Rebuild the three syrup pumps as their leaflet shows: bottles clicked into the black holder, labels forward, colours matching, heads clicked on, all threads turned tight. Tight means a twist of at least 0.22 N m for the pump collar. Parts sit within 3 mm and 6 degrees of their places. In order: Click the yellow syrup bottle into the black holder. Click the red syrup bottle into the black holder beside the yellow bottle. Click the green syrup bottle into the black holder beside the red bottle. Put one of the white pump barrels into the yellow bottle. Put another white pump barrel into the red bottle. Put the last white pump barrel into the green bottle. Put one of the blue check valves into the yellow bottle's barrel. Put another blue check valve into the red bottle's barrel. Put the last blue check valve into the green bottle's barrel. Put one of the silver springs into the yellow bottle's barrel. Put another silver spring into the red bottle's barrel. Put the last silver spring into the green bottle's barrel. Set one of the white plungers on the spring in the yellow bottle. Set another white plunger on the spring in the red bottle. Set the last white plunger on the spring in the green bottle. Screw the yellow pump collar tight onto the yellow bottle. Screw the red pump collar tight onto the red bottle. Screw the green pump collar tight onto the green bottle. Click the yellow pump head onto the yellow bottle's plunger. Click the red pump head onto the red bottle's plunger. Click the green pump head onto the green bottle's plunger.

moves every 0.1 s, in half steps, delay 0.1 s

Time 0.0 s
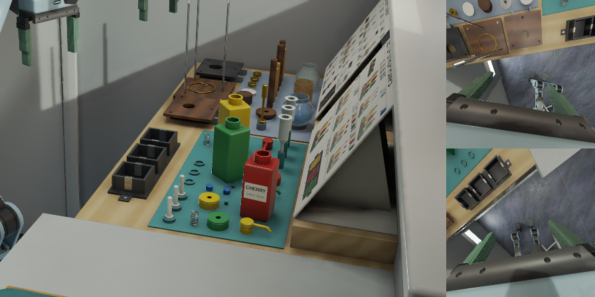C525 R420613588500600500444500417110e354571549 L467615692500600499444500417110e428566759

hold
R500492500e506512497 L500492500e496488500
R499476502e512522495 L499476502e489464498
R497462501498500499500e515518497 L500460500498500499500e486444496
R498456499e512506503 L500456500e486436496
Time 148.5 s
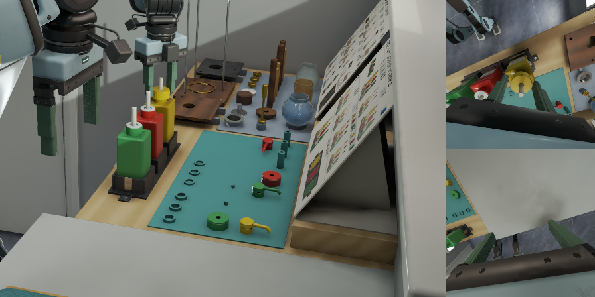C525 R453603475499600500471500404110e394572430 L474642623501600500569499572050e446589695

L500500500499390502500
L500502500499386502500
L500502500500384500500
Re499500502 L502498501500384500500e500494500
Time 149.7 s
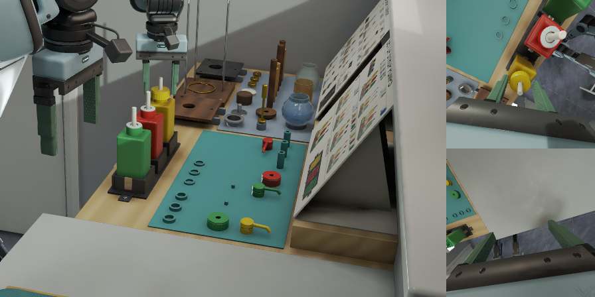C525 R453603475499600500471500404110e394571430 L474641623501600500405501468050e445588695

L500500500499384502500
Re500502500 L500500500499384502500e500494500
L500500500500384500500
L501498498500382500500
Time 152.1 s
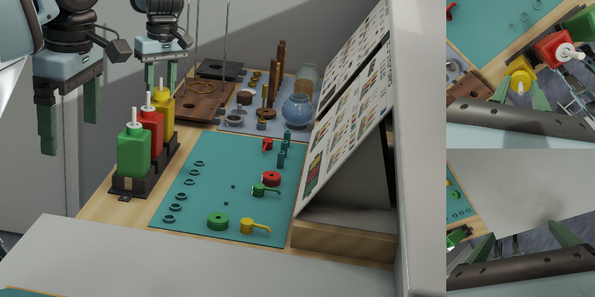C525 R453603475499600500471500404110e394571430 L474642624501600500404501472041e446588695

L499500497500616500500
L499500497500616500500
L499500497500616500500e499498502
Re503506499 L498500496500618500500
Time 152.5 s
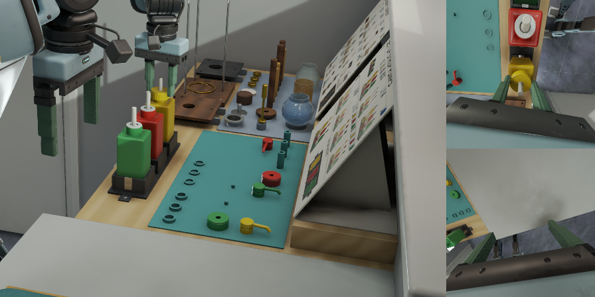C525 R453603475499600500471500404110e394571430 L475642624501600500411501545041e446588695

L497500498500618500500e500498500
L497500498500616500500
L497500498500616500500
L497500498499618502500
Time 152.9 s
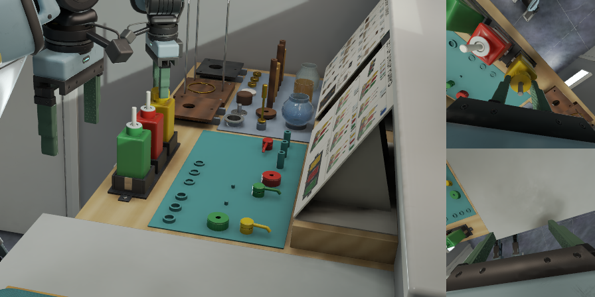C525 R453603475499600500471500404110e394572430 L475642623501600500477500597041e446588695

Re500502500 L497500498499616502500e500496500
L496500500500616500500
L496500500500606500500
L497500501500584500500
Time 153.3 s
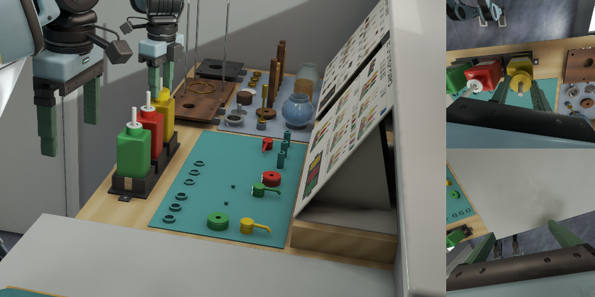C525 R453603475499600500471500404110e394572430 L475642623501600500558499581041e446588695

L497500501500556500500
hold
L497500501500506500500
hold
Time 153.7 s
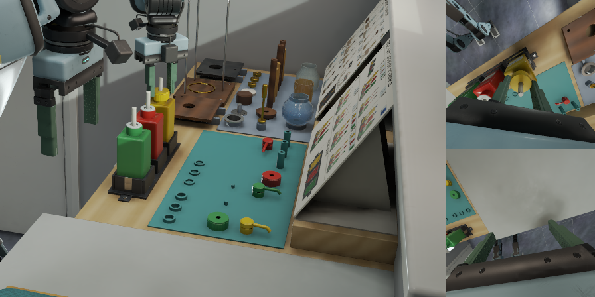C525 R453603475499600500471500404110e394572430 L475642623501600500582499557041e445589695

hold
L497500501502498501510
L497500501502498501509
hold
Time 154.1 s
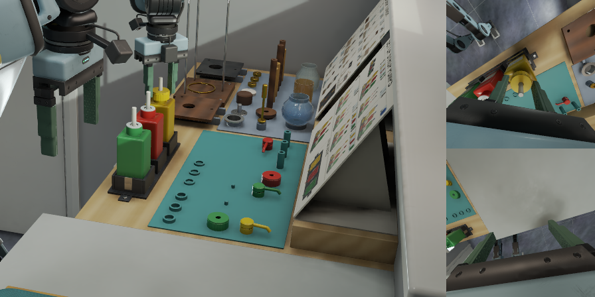C525 R453603475499600500471500404110e394572430 L474642623501600500582499557051e446589695

hold
L500500500500486500500
L500500500500460500500
L500500500500430500500
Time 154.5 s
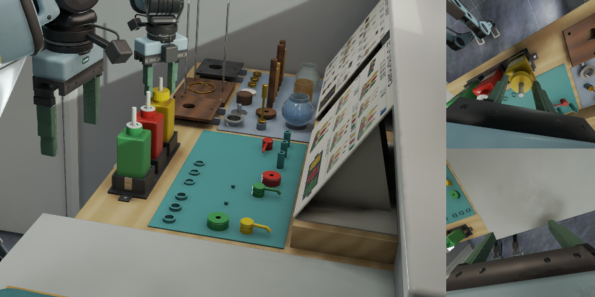C525 R453603475499600500471500404110e394572430 L474642623501600500577499563050e446589695

Re500502500 L500500500500404500500e497494501
L502500501500390500500
L500500500500384500500
L500500500500384500500
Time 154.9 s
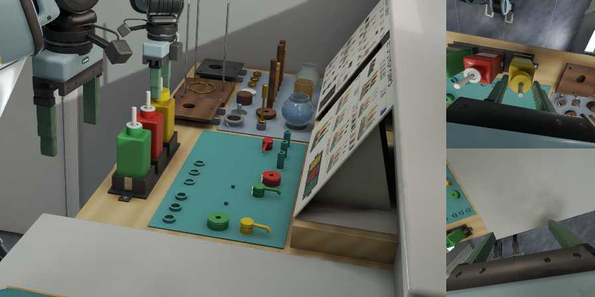C525 R453603475499600500471500404110e394572430 L474642623501600500505500600050e446588695

L500500500500384500500
L500500500500384500500e500496500
L500500500500384500500
L500500500500384500500
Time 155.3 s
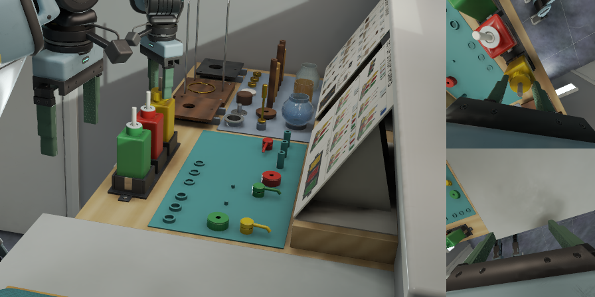C525 R453603475499600500471500404110e394572430 L474642623501600500435501576050e445588695

L500502500499382502500
L500500500500382500500
Re499500502 L500500500500384500500e500494500
L500500500500384500500
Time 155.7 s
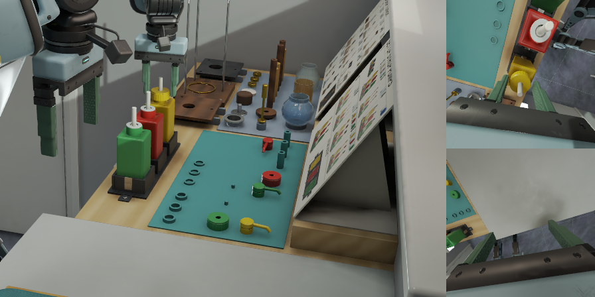C525 R453603475499600500471500404110e394572430 L474642623501600500401501487050e445588695

L500498500500384500500
L500498500499384502500
L500500500499384502500
L500500500500384500500e498496499
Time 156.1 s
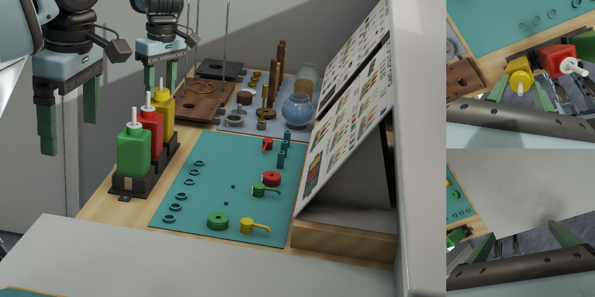C525 R453603475499600500471500404110e394572430 L474642623501600500446500416050e445588695

L500502500500384500500
L500500500500384500500
L500500500499384502500
L500500500500396500500e500496500
